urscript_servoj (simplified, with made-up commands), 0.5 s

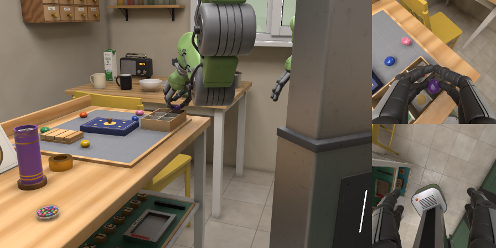R joints 16 -37 62 94 110 162 -153, 367 -272 105, 4 2 -100, -40 -91 -3, 126, tips 18 -74 147, 18 74 147, -18 74 147, -18 -74 147. L joints -16 -21 49 82 144 90 -100, 562 105 80, 58 1 -82, 2 -100 0, 0, tips 18 6 146, 18 -7 146, -18 -18 146, -18 17 146. Torso joints 763. Base. Camera -620 578 377, 88 -38 -29, -40 -92 0
right: servoj([0.2773, -0.6460, 1.0868, 1.6438, 1.9141, 2.8196, -2.6757])
right: rq_move(0)
right: set_thumb([0.018, -0.074, 0.147])
right: set_index([0.018, 0.074, 0.147])
right: set_middle([-0.018, 0.074, 0.147])
right: set_ring([-0.018, -0.074, 0.147])
left: servoj([-0.2745, -0.3674, 0.8486, 1.4262, 2.5060, 1.5688, -1.7469])
left: rq_move(255)
left: set_thumb([0.018, 0.006, 0.146])
left: set_index([0.018, -0.007, 0.146])
left: set_middle([-0.018, -0.018, 0.146])
left: set_ring([-0.018, 0.017, 0.146])
set_torso([0.763])
set_base([0.000, 0.000, 0.0000])

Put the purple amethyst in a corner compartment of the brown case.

left: servoj([-0.2727, -0.3599, 0.8288, 1.4142, 2.5171, 1.5481, -1.7266])
left: set_thumb([0.018, 0.003, 0.144])
left: set_index([0.018, -0.003, 0.144])
left: set_middle([-0.018, -0.012, 0.145])
left: set_ring([-0.018, 0.012, 0.145])
set_base([0.000, 0.000, -0.0003])
